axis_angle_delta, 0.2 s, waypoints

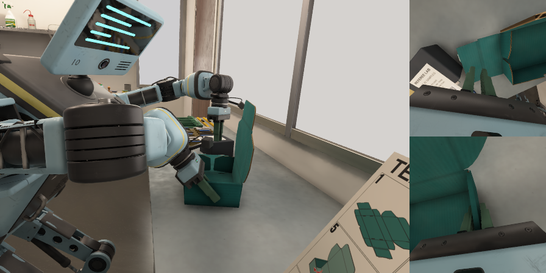R 552 -112 33, 67 -4 -75, -6 -100 1, 14. L 579 210 109, -1 -10 -100, -50 -86 8, 14. Base. Camera 497 -709 351, 3 97 -25, 100 -2 5

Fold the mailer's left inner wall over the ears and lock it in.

right position: 0.2 -0.1 0.0; rotation: -0.07 -1.00 0.03 1.3
left position: 1.9 2.4 -0.1; rotation: 0.05 0.08 1.00 16.8
base: 0.0 0.0 0.0
